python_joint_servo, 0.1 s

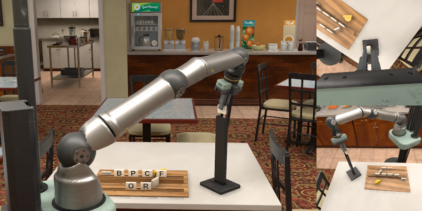R joints 0 58 35 31 -9 92 -80, 713 182 358, -6 34 -94, 99 15 0, 8. Torso joints 578. Base. Camera -280 -1152 729, 45 87 -22, 89 -46 -1
arm.servo_j([0.005, 1.018, 0.612, 0.539, -0.164, 1.612, -1.403])
arm.gripper.move(0.008)
torso.move(0.578)
base.move(0.000, 0.000, 0.000)

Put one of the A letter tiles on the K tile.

arm.servo_j([0.007, 1.020, 0.612, 0.551, -0.164, 1.599, -1.403])
arm.gripper.move(0.000)
